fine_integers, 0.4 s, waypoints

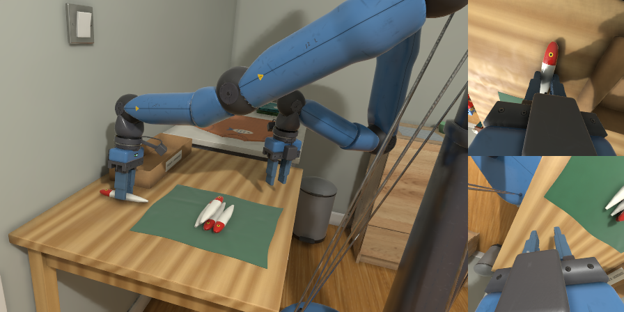R 302 -65 833, 2 1 -100, 67 74 2, 33. L 662 150 788, -2 18 -98, 11 -98 -18, 24. Base. Camera 170 798 1220, 28 -89 -36, -94 -33 11
30182,-6483,83329,11213,29206,319,3327,66243,15037,78766,-29582,-1736,182,2363,0,0,0

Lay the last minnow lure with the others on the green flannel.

30184,-6484,83332,11216,29207,322,3327,65326,14973,84909,-29551,-966,31,1526,-5,-8,-1
